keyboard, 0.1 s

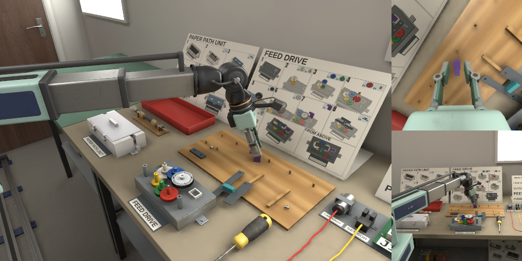R 160 457 681, 34 94 -6, -20 1 -98, 32. Base. Camera 512, -2 50 87, 100 4 0

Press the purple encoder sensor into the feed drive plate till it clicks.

> d1 f1
